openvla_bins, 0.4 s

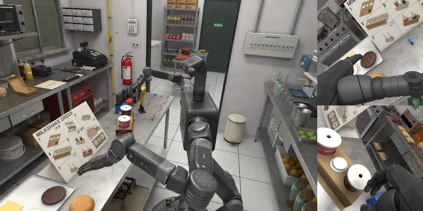R -182 -63 1642, -4 90 42, -92 13 -36, 24, tips 15 28 124, 23 66 125, 6 67 125, -10 40 65, -22 39 59. L -232 300 891, -4 91 42, 96 15 -23, 96, tips 115 7 57, 26 -141 100, 5 -153 102, -17 -145 98, -38 -123 84. Base. Camera 1709, 4 -91 -42

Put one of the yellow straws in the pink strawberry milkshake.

156 86 175 126 167 147 69 128 126 128 128 129 128 128 128 128 128 128 129 128 128 129 128 128 128 128 128 128 255 128 128 128 128 128 128 128 128 128 128 128 128 128 128 128 128 128 128
